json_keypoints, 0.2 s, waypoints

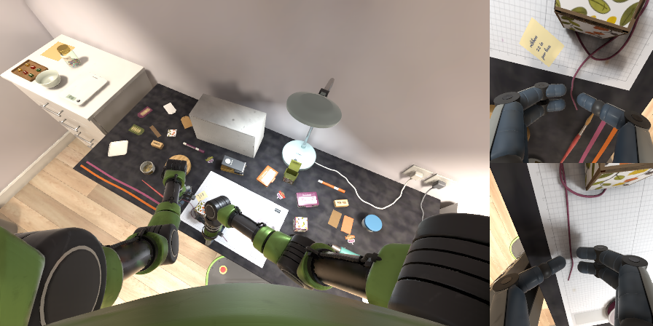R 281 121 17, 8 -5 -100, 86 -51 9, 14, tips 0 -16 130, 12 15 131, -12 15 131. L 431 285 17, 8 -3 -100, -93 36 -8, 14, tips 0 16 129, 12 -15 130, -12 -15 130. Base. Head 0 62. Camera 97 1 1015, 47 0 -88, 0 -100 0
{"right": {"points": [271.5, 127.0, 136.8, 266.3, 129.9, 15.8, 295.4, 112.7, 18.9], "thumb": [0.0, -16.0, 129.7], "index": [11.5, 14.8, 131.1], "middle": [-11.5, 15.2, 131.2]}, "left": {"points": [421.8, 289.4, 136.9, 415.1, 291.4, 15.9, 446.7, 279.2, 18.8], "thumb": [0.0, 16.2, 129.4], "index": [11.5, -15.1, 130.4], "middle": [-11.5, -14.6, 130.4]}, "base": [0.0, 0.0, 0.000], "head": [-0.001, 1.081]}

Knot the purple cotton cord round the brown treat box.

{"right": {"points": [271.9, 127.7, 118.6, 269.4, 128.6, -2.1, 291.2, 115.7, 0.0], "thumb": [0.0, -11.5, 129.7], "index": [11.5, 9.9, 131.1], "middle": [-11.5, 9.7, 131.2]}, "left": {"points": [421.3, 290.2, 118.5, 418.4, 290.8, -2.1, 442.8, 281.2, 0.1], "thumb": [0.0, 11.7, 129.4], "index": [11.5, -10.6, 130.4], "middle": [-11.5, -10.1, 130.4]}}
